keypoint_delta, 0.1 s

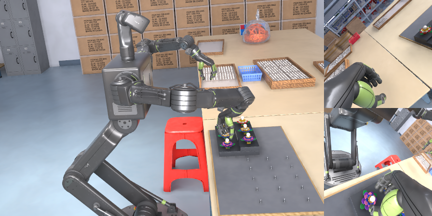R 215 718 1525, 0 100 -1, -48 0 88, 40, tips 15 20 124, 21 74 125, 4 74 125, -13 74 122, -28 77 110. L 195 613 2049, -1 100 0, -98 -1 19, 25, tips 15 -27 125, 21 -66 125, 4 -67 125, -13 -67 122, -28 -69 109. Base. Camera 815, -3 35 94, 100 9 0

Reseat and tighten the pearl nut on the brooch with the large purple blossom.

R492471487510500482490500519t500489500i500510500m500510500r500511500l501507500 L500500500495500501504500499t500500500i500500500m500500500r500500500l500500500 B500500500
